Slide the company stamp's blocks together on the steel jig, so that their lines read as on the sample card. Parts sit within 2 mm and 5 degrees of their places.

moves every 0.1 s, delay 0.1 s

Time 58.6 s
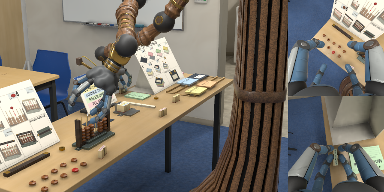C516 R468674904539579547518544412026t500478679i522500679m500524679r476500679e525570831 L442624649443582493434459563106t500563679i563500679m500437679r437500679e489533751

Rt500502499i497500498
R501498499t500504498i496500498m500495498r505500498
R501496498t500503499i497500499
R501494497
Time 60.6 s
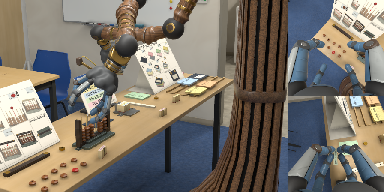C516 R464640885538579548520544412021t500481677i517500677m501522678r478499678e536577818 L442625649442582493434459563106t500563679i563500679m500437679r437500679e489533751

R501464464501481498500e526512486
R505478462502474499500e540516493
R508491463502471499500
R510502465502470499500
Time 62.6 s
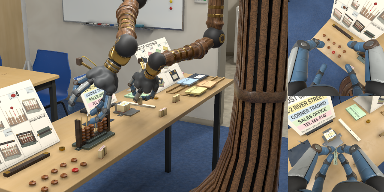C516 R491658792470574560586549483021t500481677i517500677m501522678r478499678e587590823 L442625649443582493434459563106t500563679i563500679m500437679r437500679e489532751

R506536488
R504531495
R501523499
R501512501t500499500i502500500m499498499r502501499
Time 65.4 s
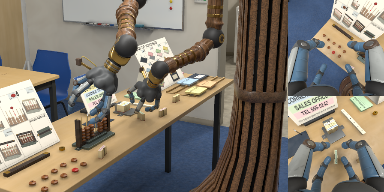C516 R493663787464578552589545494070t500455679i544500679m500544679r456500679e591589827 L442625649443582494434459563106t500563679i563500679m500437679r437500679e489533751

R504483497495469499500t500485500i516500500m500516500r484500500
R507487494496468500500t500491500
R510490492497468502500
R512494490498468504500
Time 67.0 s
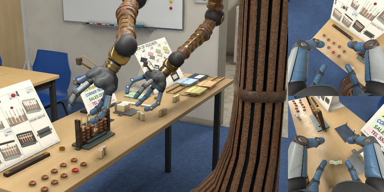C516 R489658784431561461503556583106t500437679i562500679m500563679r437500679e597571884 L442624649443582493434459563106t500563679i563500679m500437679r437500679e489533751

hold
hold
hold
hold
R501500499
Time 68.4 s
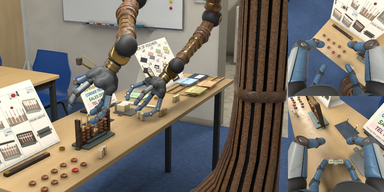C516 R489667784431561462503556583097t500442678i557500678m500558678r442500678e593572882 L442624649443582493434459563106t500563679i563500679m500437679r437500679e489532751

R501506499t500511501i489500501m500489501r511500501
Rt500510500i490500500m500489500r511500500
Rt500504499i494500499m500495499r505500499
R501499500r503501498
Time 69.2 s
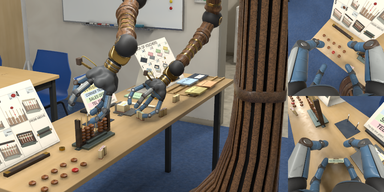C516 R489669783431561462504556583078t500452678i546500678m501551679r450499678e593573881 L442624649443582493434459563106t500563679i563500679m500437679r437500679e489533751

R501490500
R501486499
R501483499
R501483499
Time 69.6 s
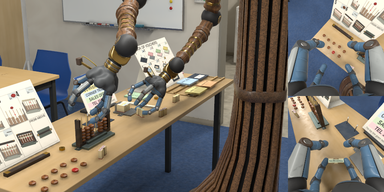C516 R489663783431561462503556583078t500452678i546500678m501550678r450499678e591571885 L442624649442582493434459563106t500563679i563500679m500437679r437500679e489533751

R500485500
R500489499
R501494500
hold
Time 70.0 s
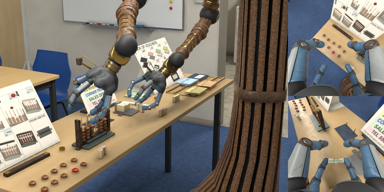C516 R489659783431561462504556583078t500452678i546500678m501550678r450499678e590569887 L442624649442582493434459563106t500563679i563500679m500437679r437500679e489533751

hold
R501500499
hold
R499494504500504500500
R495488510500510499500
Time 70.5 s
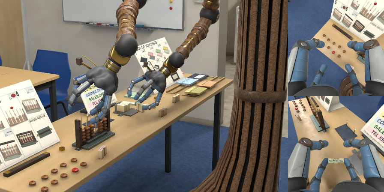C516 R489658784430561462504556583078t500452678i546500678m501550678r450499678e590569888 L442624649443582493434459563106t500563679i563500679m500437679r437500679e489533751

R491487516500519499500
R488490521501527499500
R488494523501531499500
R488496522501533499500
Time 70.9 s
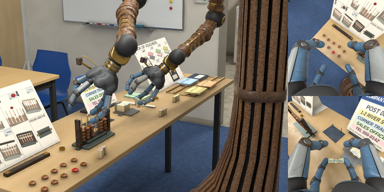C516 R485654793423563485531556577078t500452678i546500678m501550678r450499678e598572882 L442624649442582493434459563106t500563679i563500679m500437679r437500679e489533751

R488498522501533498500
R488499523500533498500
R489502523500530498500
R489503522501526499500
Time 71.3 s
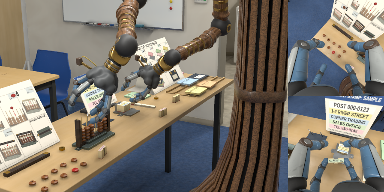C516 R479654806428565525567554550078t500452678i546500678m501550678r450499678e602583859 L442625649443582493434459563106t500563679i563500679m500437679r437500679e489532751

R492506518501519499500
R495509512501511499500
R498507506500505500500
R500503502
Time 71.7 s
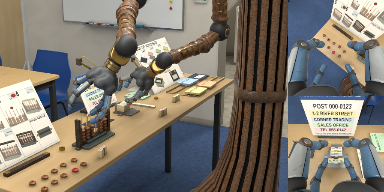C516 R476657812435566538576553537078t500452678i546500678m501550678r450499678e599585851 L442625649443582493434459563106t500563679i563500679m500437679r437500679e489532751

hold
hold
hold
R498500502501501500500
R495502503
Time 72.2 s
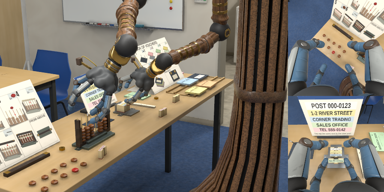C516 R476658812435566538576554537078t500452678i546500678m501550678r450499678e599586850 L442625649443582493434459563106t500563679i563500679m500437679r437500679e489533751

R496502503
R497501502500501500500
R499500501
R500501501
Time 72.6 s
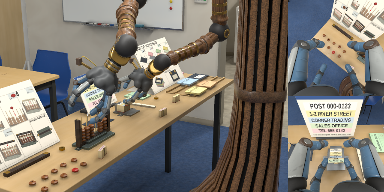C516 R474659813436565540577553536078t500452678i546500678m501550678r450499678e598586848 L442625649443582493434459563106t500563679i563500679m500437679r437500679e489533751

R501502501
R500502500
hold
R501501500
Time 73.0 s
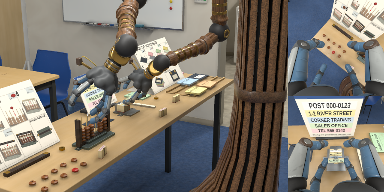C516 R474659813436565540577553536078t500452678i546500678m502550678r450499678e598586848 L442625649443582493434459563106t500563679i563500679m500437679r437500679e489533751

R501502500
R501502500
R500501500
R500501500
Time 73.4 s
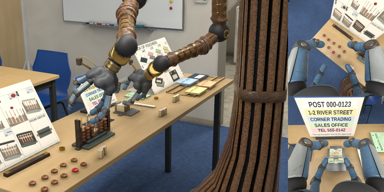C516 R474660813436565540577553536078t500452678i546500678m502550678r450499678e597586848 L442625649443582493434459563106t500563679i563500679m500437679r437500679e489533751

hold
hold
hold
R502503501
R501508501
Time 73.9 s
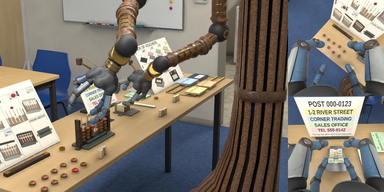C516 R473661813436565540577553536078t500452678i546500678m502550678r450499678e597586847 L442625649443582493434459563106t500563679i563500679m500437679r437500679e489533751

R501511500
R501512500
R501511500
R501509501
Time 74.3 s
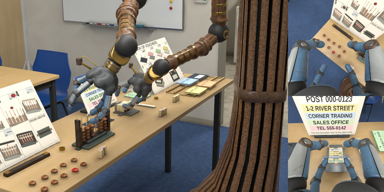C516 R473665813436565540577553536078t500452678i546500678m502550678r450499678e597587846 L442625649443582493434459563106t500563679i563500679m500437679r437500679e489532751

R501506500
R500503500
R500501500
hold
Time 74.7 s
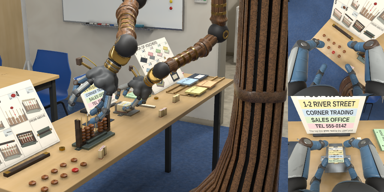C516 R473668814436565540577553536078t500452678i546500678m502550678r451498678e596587845 L442625649443582493434459563106t500563679i563500679m500437679r437500679e489532751

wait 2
R500499501t500499500i501500500m498499500r501502500
R500498501t500498500i503500501m498501500r499502501
R499497501t500492500i510500501m498507501r493502501
R499496501t500496500i506500501m498503501r497501501 L501500502
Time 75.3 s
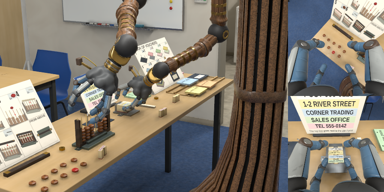C516 R473668814436566540577553536080t500451678i548500678m501551678r450499678e596587845 L442625649443582494434459563106t500563679i563500679m500437679r437500679e489533751

R501487502t500492500i509500500m499508500r492501500 L503507512500502499500
R505476505500499501500t500491500i510500500m500509500r490500500 L506517524500506498500
R512467515500496501500r491500500 L508527537499511496500
R519463526500493500500r495500500 L510533546499515495500
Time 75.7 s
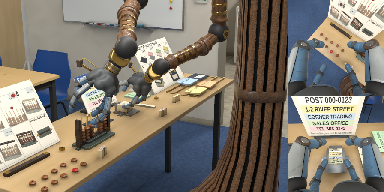C516 R473663815435565539576554536096t500442679i557500678m500558679r442500679e598586848 L442629654444583496436460566106t500563679i563500679m500437679r437500679e492534754

R525469534500490500500 L509537546499516495500
R528478538500488501500 L508539538500515495500
R530484540500488502500 L506538528500513496500
R530486539501487502500e535463550 L504537518500511497500
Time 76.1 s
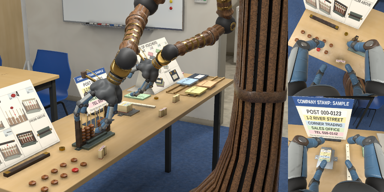C516 R483650828430565530570554546105t500438678i563500678m500562679r438500679e611577869 L446645673450587507450466580106t500563679i563500679m500437679r437500679e503542761

R530486539501487502500e538459543 L503533509501508498500
R532486540501488502500e535454542 L502526504501504499500
R531488538500489502500e529454538 L501516501
R527493534500491502500e524461528 L501507499
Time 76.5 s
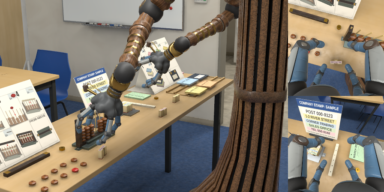C516 R496643845425563517559555559105t500438678i563500678m500562679r438500679e627559890 L447659679455588513459467585106t500563679i563500679m500437679r437500679e507549758

R520499526500495501500e517474515 L501501499500500500500
R513505516500498500500e510488504
R506506507e505497500
R503503501
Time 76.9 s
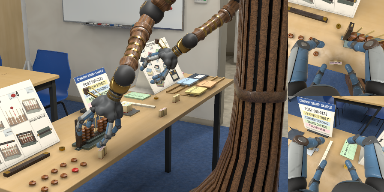C516 R505643856423563510553556564105t500438678i563500678m500563679r438500679e635546898 L447661680455588513459467585106t500563679i563500679m500437679r437500679e508550757

hold
hold
hold
hold
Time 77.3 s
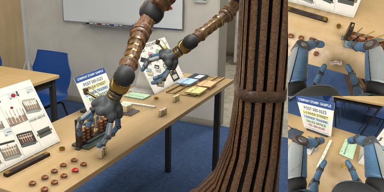C516 R505644857423563510553556564105t500438678i563500678m500563679r438500679e636546897 L447661679455588513459467585106t500563679i563500679m500437679r437500679e508550757

hold
L501500498
hold
L500500498
hold
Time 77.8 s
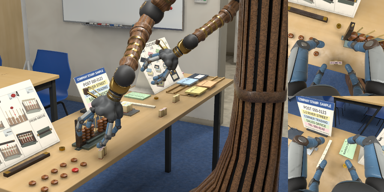C516 R505644857423563510553556564105t500438678i563500678m500563679r438500679e636546897 L447661679455588513459467585106t500563679i563500679m500437679r437500679e508550757

hold
L501506499
L501514499500501500500t500497500i497500500m500503500r503500500
L501518499
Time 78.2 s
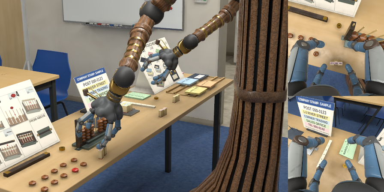C516 R505644857423563510553556564105t500438678i563500678m500563679r438500679e636546897 L447663679455588513459467585106t500563679i563500679m500437679r437500679e508550756

L501518499t500496499i495500499m500505499r505500499
L501515499t500496500i496500500m500504500r504500500
L501512499t500491500i492500500m500509500r508500500
L501506499t500489500i489500500m500512500r511500500
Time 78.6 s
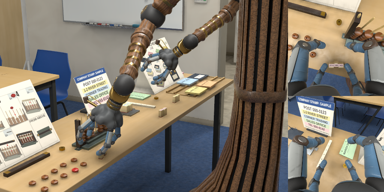C516 R505644857423563510553556564105t500438678i563500678m500563679r438500679e636546897 L447671679455588513460467585096t500558679i558500679m500442679r442500678e509554753

Lt500489500i489500500m500511500r511500500
Lt500498499i495500499m500504499r504500499
L501500499m499502499r502499499
hold
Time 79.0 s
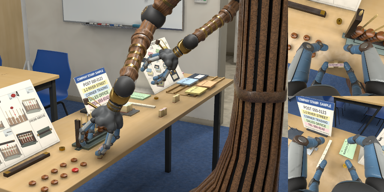C516 R505644857423563510553556564105t500438678i563500678m500563679r438500679e636546897 L447672679455588513460467585078t500548678i548500678m502450679r449501679e509554752

L501499499i501500500
L501497499
L501495499
L501490499
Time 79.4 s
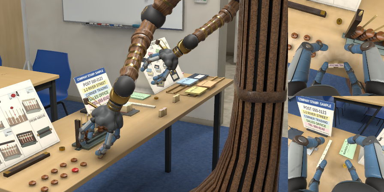C516 R505644857423563510553556564105t500438678i563500678m500563679r438500679e636546897 L447671679455588513460467585080t500550678i548500678m501450679r449501678e509554753

L500486500
L500483499
L501483499
L501486499
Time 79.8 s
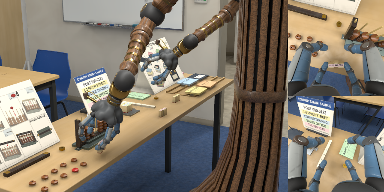C516 R505644857423563510553556564105t500438678i563500678m500563679r438500679e636546897 L447664679455588513460467585080t500550678i549500678m501450679r449501678e508551756

L500490499
L500494499
hold
hold
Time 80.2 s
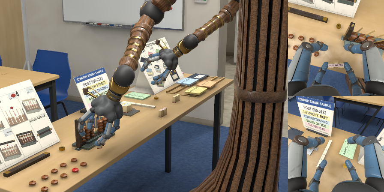C516 R505644857423563510553556564105t500438678i563500678m500563679r438500679e636546897 L447661679455588513460467585080t500550678i549500678m501450679r449501678e508550757

hold
L508493507500504500500
L517486518500510500500
L528487532500518500500
R501499500 L537493542500525500500e531508521
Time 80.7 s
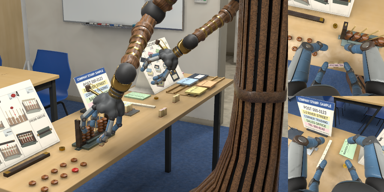C516 R505644857423563510553555564105t500438678i563500678m500563679r438500679e636546897 L450658683456588516466467588080t500550678i549500678m501450679r449501678e511550760

L540497544501529500500
L539499543501532499500
L536500540501533499500
L534501538501533499500
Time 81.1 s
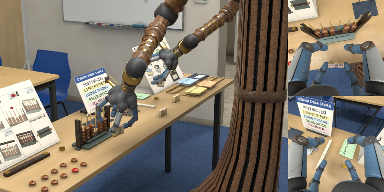C516 R505644857423563510553556564105t500438678i563500678m500563679r438500679e636546897 L467656703466589531505468595080t500550678i549500678m501450679r449501678e526554769

L531500538501533499500
L529500538501532499500
L527500537501532499500
L524500536501533499500
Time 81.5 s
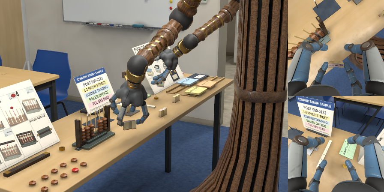C516 R505644857423563510553555564105t500438678i563500678m500563679r438500679e635546897 L481656720485589543548469582080t500550678i549500678m501450679r449501678e543560773

L522499536501533499500
L520499535501532499500
L517500534501532499500
L514500533500532500500
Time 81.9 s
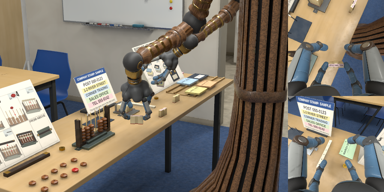C516 R505644857423563510553555564105t500438678i563500678m500563679r438500679e635546897 L491656736508589544581468550080t500550678i549500678m501450679r449501678e558563773

L512499534500532500500
L510499533501532500500
L508500533501532500500e510506494
L506500532500532500500e502499502
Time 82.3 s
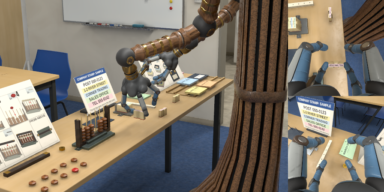C516 R505644857423563510553556564105t500438678i563500678m500563679r438500679e635546897 L497656751528589535595469506080t500550678i549500678m501450679r449501678e568567770

L502499533500531500500e495490513
L499498533500531500500e490485518
L497498534500531500500e493490511
L496498535500532500500e496498502
